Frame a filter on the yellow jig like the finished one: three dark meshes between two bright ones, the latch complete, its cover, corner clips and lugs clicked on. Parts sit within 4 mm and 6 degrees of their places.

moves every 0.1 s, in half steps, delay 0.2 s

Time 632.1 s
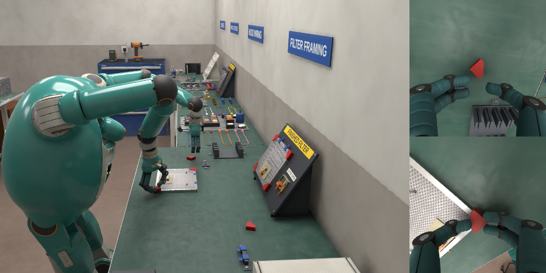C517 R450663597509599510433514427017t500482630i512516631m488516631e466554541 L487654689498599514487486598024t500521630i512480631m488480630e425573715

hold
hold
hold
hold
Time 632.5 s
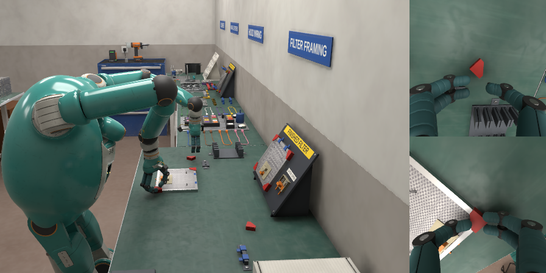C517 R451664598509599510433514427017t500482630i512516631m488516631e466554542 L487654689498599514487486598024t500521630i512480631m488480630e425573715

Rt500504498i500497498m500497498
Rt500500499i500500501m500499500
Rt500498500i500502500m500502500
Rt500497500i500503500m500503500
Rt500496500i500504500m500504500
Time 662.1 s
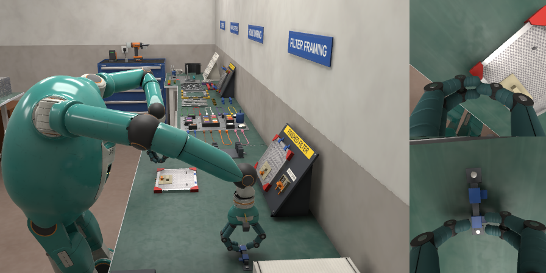C517 R525664497499600500400499495021t500480630i512519630m488519631e459572491 L448654648500600500575500434000t500506629i512496630m488497630e425571715

Rt500504500i500495500m500495500
Rt500498500i500495500m500495500
Ri500495500m500498500
Rt500501498i500499499m500499499
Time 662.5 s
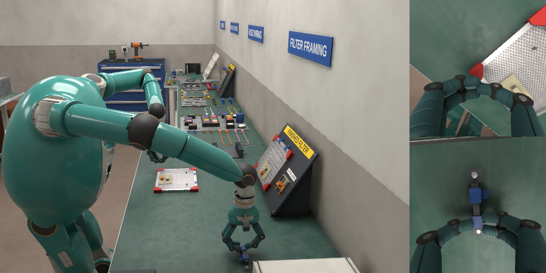C517 R526664497500600500400500495011t500485630i512514630m488514631e459572491 L448654648500600500575500434000t500506629i512496630m488497630e425571715

Rt500504498
Rm500499499
Ri500499499m500498499
Rm500497499
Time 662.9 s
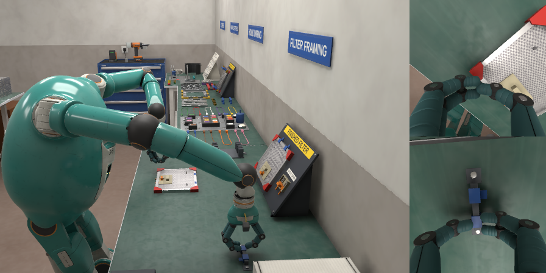C517 R525664497500600500400500495011t500484629i512513630m488513630e459572491 L448654648500600500575500434000t500506629i512496630m488497630e425571715

hold
hold
R500486500 L505494516t500502502i500498502m500498502
R499470502500498500500 L509490534t500520515i500479515m500478515
R497462514498494499500t500504499i500498500 L516482559t500548520i500447520m500446519
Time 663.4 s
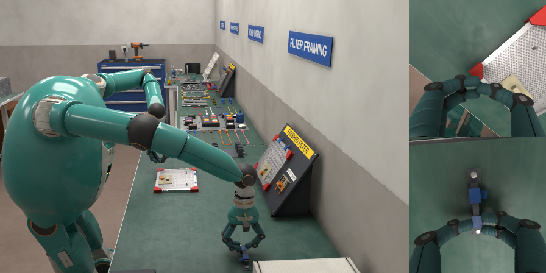C517 R525664497499600500400499495011t500485629i512513630m488513630e459572491 L448654648500600500575500434000t500506629i512496630m488497630e425571715

R491468529500484500500t500504498i500497499 L523476583t500561513i500436512m500434512
R486482551500468500500t500505498m500496498 L527472597t500550503i500451502
R482494570500450500500t500506497i500496498m500495498 L527470601t500528496i500474496m500473496e434456521
R477498588500438500500 L527470601t500511497
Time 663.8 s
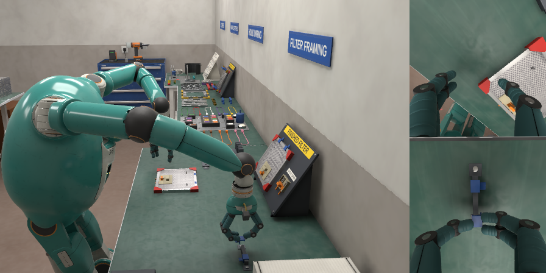C517 R524657501500600500401500486011t500485630i512513630m488513630e458566490 L452649663500600500575500434097t500557649i512443650m488443650e416565720

R473500599500434500500 L528470599503500499500i500496499
R469500606499432502500t500507496i500495498m500494497e512484532 L527472597
R469500606499430502500e516486538 L525474591
R471498603500430500500 L519480570
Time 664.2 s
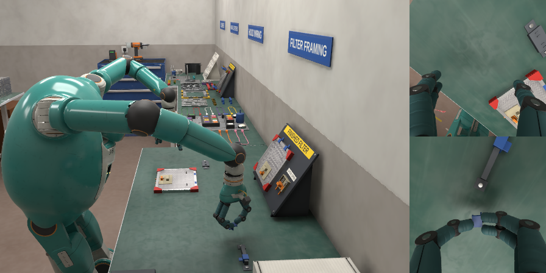C517 R519657521500600500418500443011t500485630i512513630m488513631e459562492 L457643684500600500575500434126t500575646i512426647m488426647e402557724

R470502605500430500500 L512488545
R472498606500430500500 L506492522
R470500605500430500500 L502498505
R470500605502432501500
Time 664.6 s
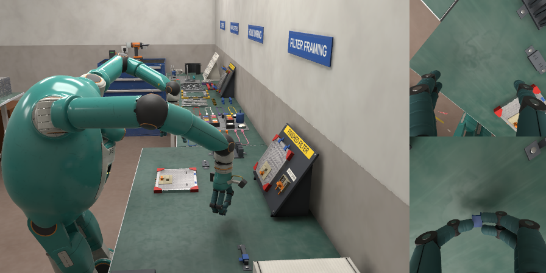C517 R512656544500600499458499409011t500485630i512513630m488513631e463560501 L461639698500600500575500434126t500575645i512426646m488426647e397555725

R470500605500430500500
R471500603500432500500e514504567
R470500605500432500500
R469498606500430500500
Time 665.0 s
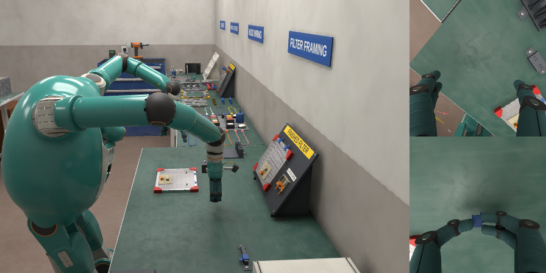C517 R506656566500600499509499400011t500485630i512513630m488513631e466562512 L461639698500600501575500434126t500575645i512426646m488426647e397555725

R469502604500430500500
R471500603500432500500
R470500605500430500500
R471500603500430500500
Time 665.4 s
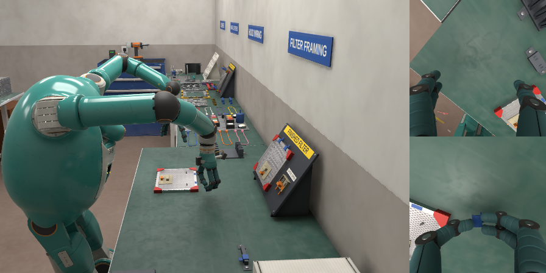C517 R499656589500600499558499418011t500485630i512513630m488513631e468564528 L461639698500600501575500434126t500575645i512426646m488426647e397555725

R471500603500430500500
R471498603501432498500
R471498600501434498500
R475500584500442500500
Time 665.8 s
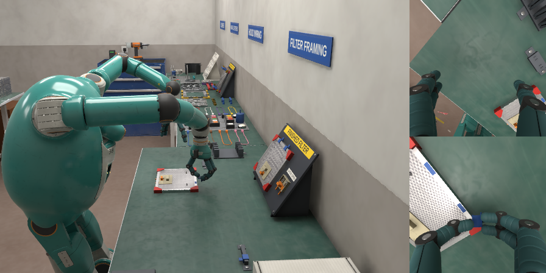C517 R493656611500600499591500458011t500485630i512513630m488513631e467569545 L461639698500600501575500434126t500575645i512426646m488426647e397555725

R481500569500452500500
R486500551501466498500
R489500537501474498500
R494500519500486500500
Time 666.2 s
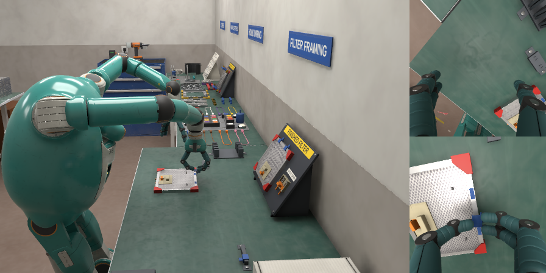C517 R488656628500600500600500497011t500485630i512513630m488513631e462573562 L461639698500600501575500434126t500575645i512426646m488426647e397555725

R499500506500496500500
hold
hold
R504506509
R505514521
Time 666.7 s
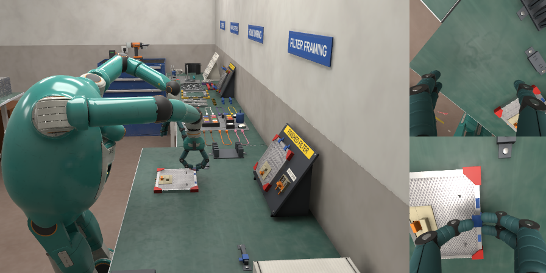C517 R487656632501600500600499506011t500485630i512513630m488513631e460575567 L461639698500600501575500434126t500575645i512426646m488426647e397555725

R504522527
R504524523
R502524513
R502522505
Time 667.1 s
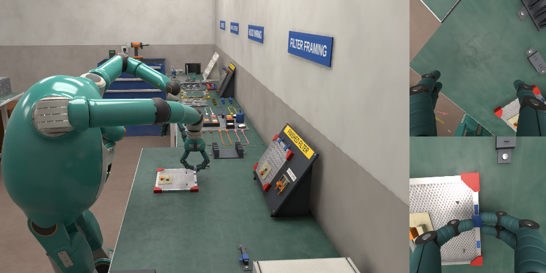C517 R488659636501600500600499506011t500485630i512513630m488513631e457578572 L461639698500600501575500434126t500575645i512426646m488426647e397555725

R497514501
R494506499
R496504500
R500506500
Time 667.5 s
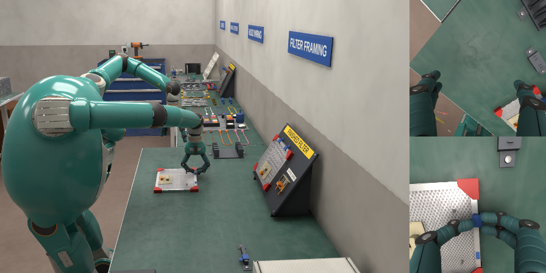C517 R488663638501600500600499506011t500485630i512513630m488513631e454582575 L461639698500600501575500434126t500575645i512426646m488426647e397555725

hold
R500502500
hold
hold
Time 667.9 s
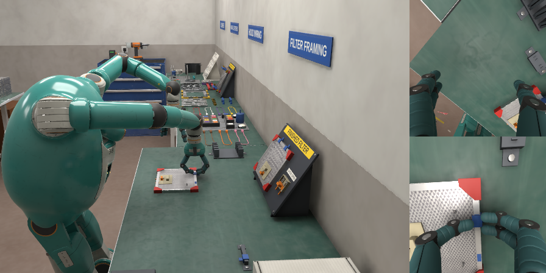C517 R487664637501600500600499506011t500485630i512513631m488513631e454582575 L461639698500600501575500434126t500575645i512426646m488426647e397555725

Rt500503498i500497498m500497498
Rt500501500i500499500m500499500
Rt500498500i500502500m500502500
Rt500497500i500503500m500503500
Rt500495500i500505500m500505500
Rm500505500
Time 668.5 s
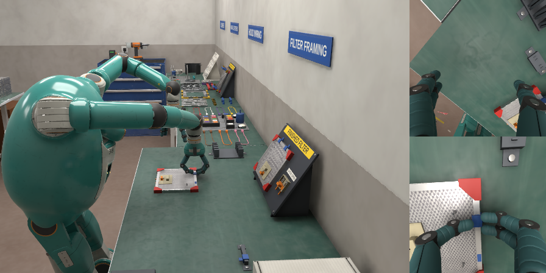C517 R487664638501600500600499506011t500485630i512513631m488513631e454582575 L461639698500600501575500434126t500575645i512426646m488426647e397555725

Ri500503500m500503500
hold
hold
hold
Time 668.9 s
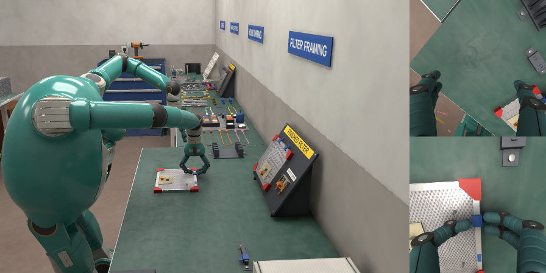C517 R487664638501600500600499506021t500480630i512518631m488518631e454582575 L461639698500600501575500434126t500575645i512426646m488426647e397555725

R500498500
R500492500
R500488500
R500488500
Rt500507500i500495500m500495500
R501500503499502502500
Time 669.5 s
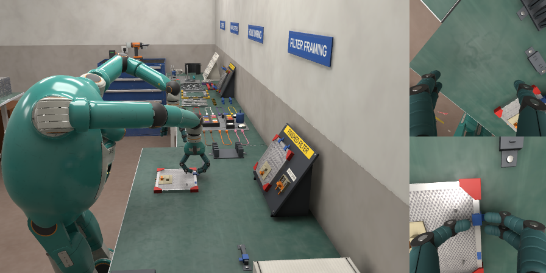C517 R487662638501600500600499506021t500480630i512518631m488518631e454581574 L461639698500600501575500434126t500575645i512426646m488426647e397555725

R501506503i500495500m500495500
R499512502t500504500i500495500m500495500
R500516500i500495500m500495500
R500522500t500503500i500495500m500495500
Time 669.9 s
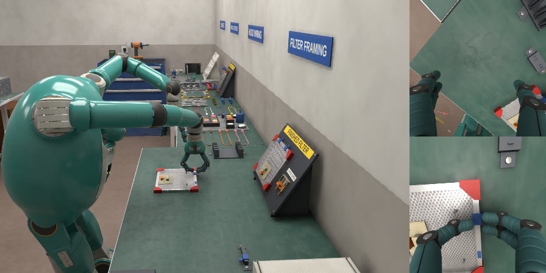C517 R487662638500600499600500505011t500486630i512514631m488514631e454582575 L461639698500600501575500434126t500575645i512426646m488426647e397555725

R500528500t500503500i500495500m500495500
R498536499i500495500m500495500
R499538497i500496501
Ri500496501m500496501
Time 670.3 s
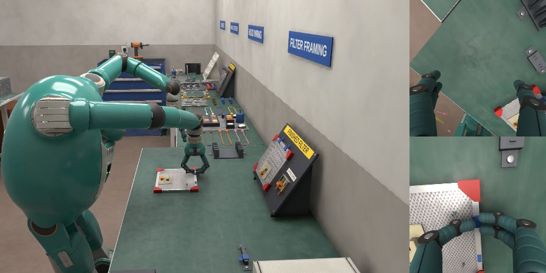C517 R488664638500600500600500505004t500488629i512509630m488509630e452584577 L461638697500600501575500434126t500575645i512426646m488426647e397554725

R498528499
R498516499
R497494496t500498502m500499502
R499466493t500501500i500500501m500499500
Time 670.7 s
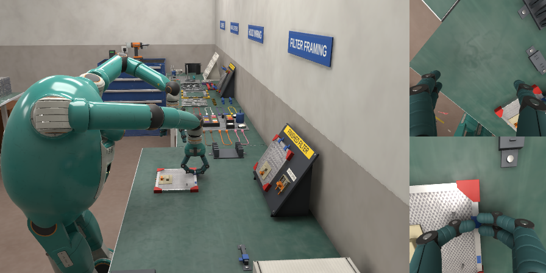C517 R488664638500600500600500505002t500488628i512506629m488508629e452584577 L461639697500600501575501434126t500575645i512426646m488426647e397555725

R501448489t500504498i500497498m500496498
R500450487t500507496i500496497m500495497
R499474490t500506497
R500490496i500497499m500497499
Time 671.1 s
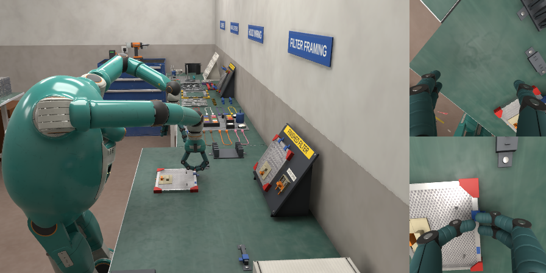C517 R488658637500600499600500505000t500489628i512504630m488506630e456579573 L461639698500600500575500434126t500575645i512426646m488426647e397555725

Ri500497499
R500500500t500503500m500498500
Rt500501500i500498500m500499500
R502502492500504500500t500500501i500500501m500500501
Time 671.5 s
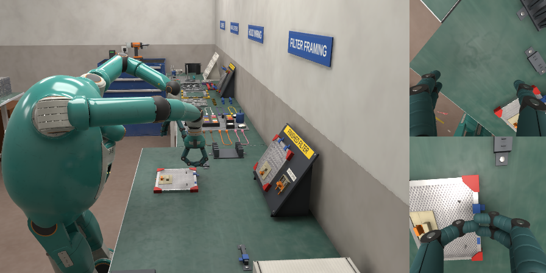C517 R488655635500600499600500505000t500493627i512502629m488503628e457576570 L461639698500600501575500434126t500575645i512426646m488426647e397554725

R505502478500514500500t500495501i500507501m500506501
R511502458502526501500t500489502i500514501m500513502e525482459
R514500444501534503500t500488502i500516501m500515501
R520500426499544502500m500511501
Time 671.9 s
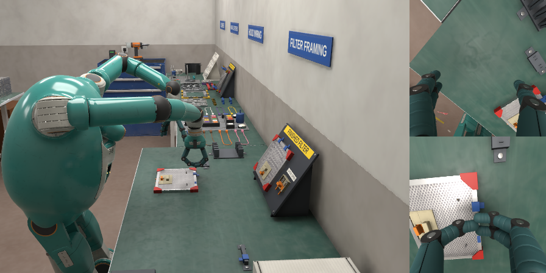C517 R488655633500600499600500500000t500492628i512503630m488504629e459575568 L461639698500600500575500434126t500575645i512426646m488426647e397554725

R523500412500554500500
R527500401500560500500i500502500
R527500396501564503500
R528502394501564503500
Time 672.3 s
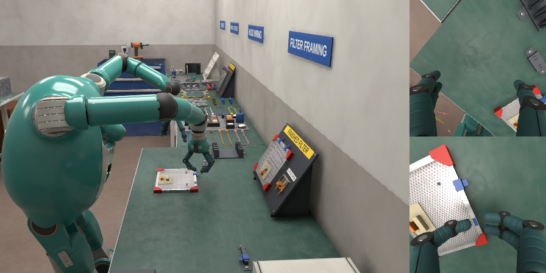C517 R492655618500600500595500468020t500481630i512518631m488518631e465570554 L461639698500600500575500434126t500575645i512426646m488426647e397555725

R528502394499564502500
R527500396500564500500
R527500396500566500500e498476424
R527500396499564502500
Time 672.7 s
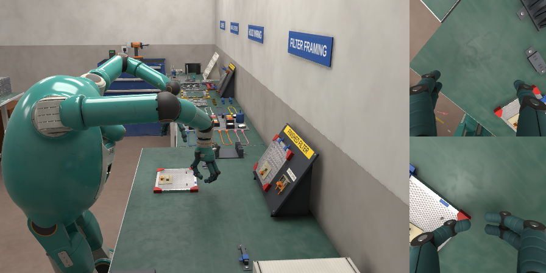C517 R498655596499600500570501429021t500480630i512518631m488518631e469566534 L461639698500600500575500434126t500575645i512426646m488426647e397555725

R528498394499564502500
R528500394500564500500
R528500394500564500500
R527500396500564500500
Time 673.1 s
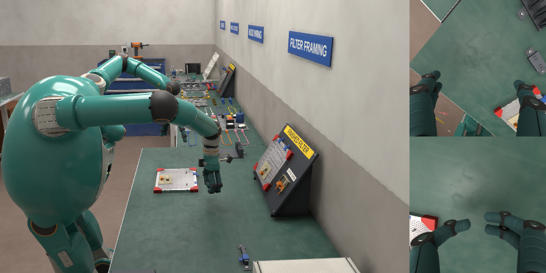C517 R504654573499600500528501404021t500480630i512518631m488518631e467561518 L461639698500600500575500434126t500575645i512426646m488426647e397555725

R529500397500564500500
R528500394499566502500
R528500394499564502500e483494456
R528500394500564500500
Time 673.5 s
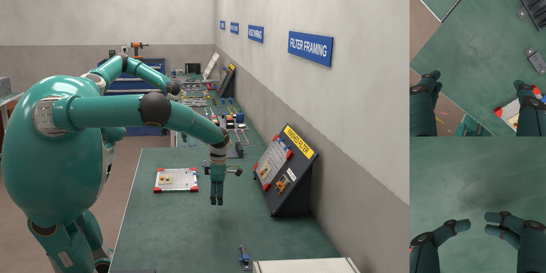C517 R510654551500600501480501402021t500480630i512518631m488518631e464560503 L461639698500600500575500434126t500575645i512426646m488426647e397555725

R529498397498564499500
R528500394500564500500
R527500396500564500500
R526500394500564500500
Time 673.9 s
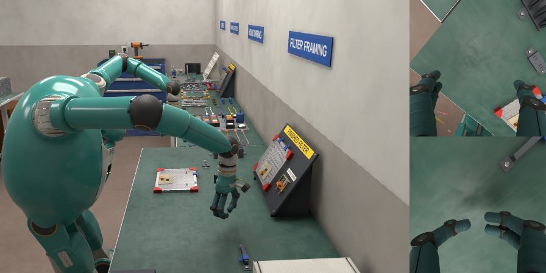C517 R516654528500600500437500423021t500480630i512518631m488518631e460560494 L461639698500600500575500434126t500575645i512426646m488426647e397555725

R526498398500562500500
R525500404497558501500
R521500420497548501500
R516500441500538500500
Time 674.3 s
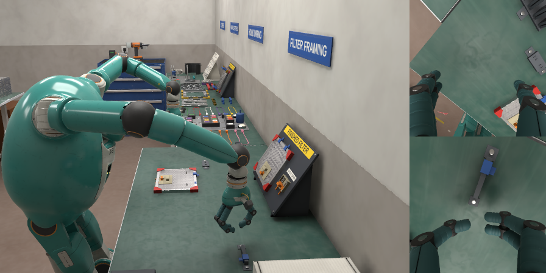C517 R522654505500600501408500461021t500480630i512518631m488518631e457563488 L461639698500600500575500434126t500575645i512426646m488426647e397555725

R511500454500530500500
R508500468498518499500
hold
R501500498500502500500
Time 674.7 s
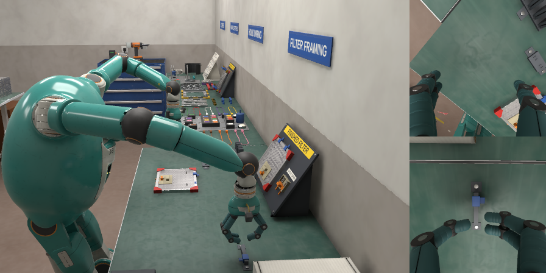C517 R525654491499600501400499491021t500480630i512518631m488518631e457567487 L461639698500600501575500434126t500575645i512426646m488426647e397555725

hold
hold
R501514494
R502526488
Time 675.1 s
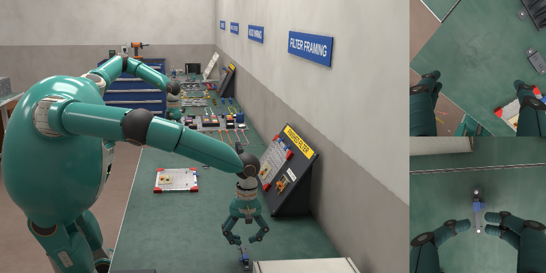C517 R526654489499600500400499494021t500480630i512518631m488518631e457567487 L461639698500600501575500434126t500575645i512426646m488426647e397555725

R501536485498500499500
R501536485499502497500
R500532491
R501526498
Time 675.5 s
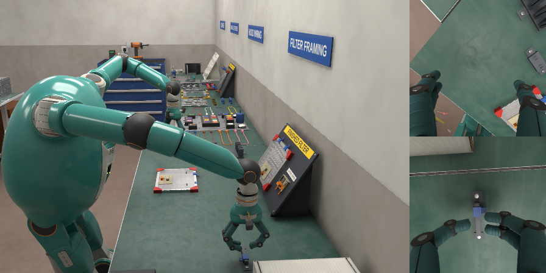C517 R526658487500600500400500494021t500480630i512518631m488518631e458571488 L461639698500600501575500434126t500575645i512426646m488426647e397555725

R502516501
R500506500
hold
Rt500506500i500496500m500496500
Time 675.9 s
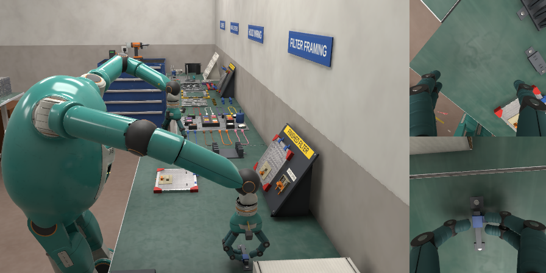C517 R526664486500600500400500495021t500480630i512518631m488518631e458575489 L461639698500600501575500434126t500575645i512426646m488426647e397555725

Ri500495500m500495500
Rt500506500i500495500m500495500
Rt500504500i500495500m500495500
Rt500499500i500499500m500499500
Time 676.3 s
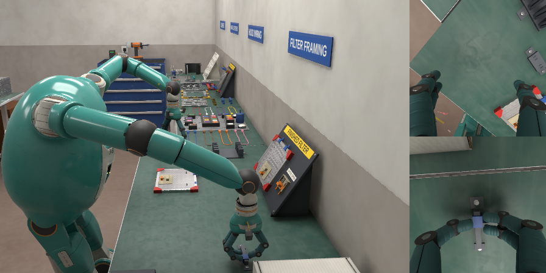C517 R526664486500600500400500495013t500485630i512515631m488515631e458575489 L461639698500600501575500434126t500575645i512426646m488426647e397555725

Rt500501497i500498498m500498498
Rt500502497i500498498m500497498
Rt500503498i500497499
hold
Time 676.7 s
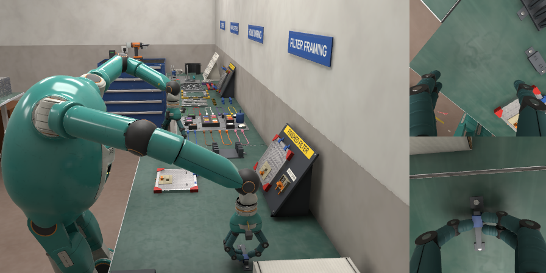C517 R526664486501600500400501495011t500485629i512513630m488513630e458575489 L461639698500600501575500434126t500575645i512426646m488426647e397555725

Rt500504498m500497499
Ri500497499
R500498500t500505498i500496499m500496499
R500486500
R499470502500498500500t500506497i500495498m500495498
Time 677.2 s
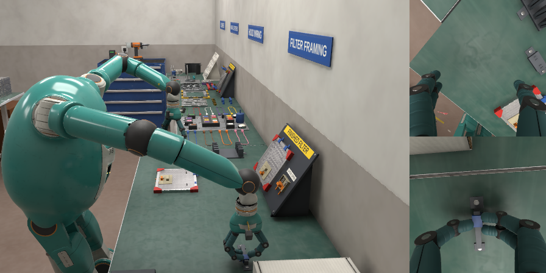C517 R526664486500600500400500495011t500485629i512513630m488513630e458575489 L461639698500600501575500434126t500575645i512426646m488426647e397555725

R495464513500492500500e496464495
R491468529500482500500t500507496i500494497m500494497e497462496
R486480551500464500500e496466495
R478496570499446502500e497474496
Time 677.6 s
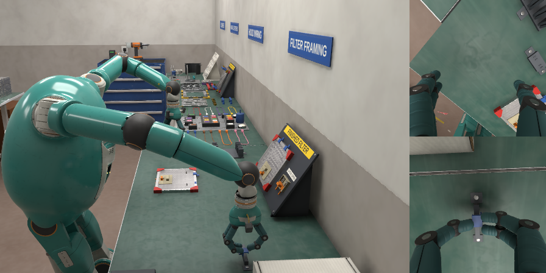C517 R526658488501600500400501490011t500485630i512513631m488513631e457570488 L461638698500600501575500434126t500575645i512426646m488426647e397555725

R475498589500432500500
R471498600500426500500
R470498605500424500500
R467500607501424503500
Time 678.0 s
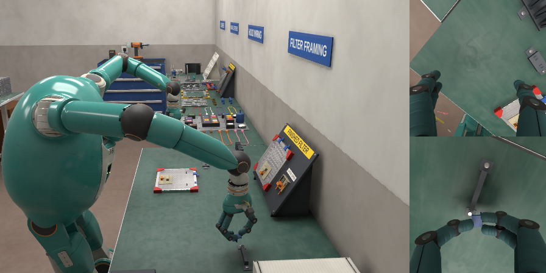C517 R521657504500600500413500450011t500485630i512513631m488513631e457564487 L461639698500600501575500434126t500575645i512426646m488426647e397555725

R468500605502424501500
R469500606500424500500e516488534
R468500605500424500500
R468498605502424501500
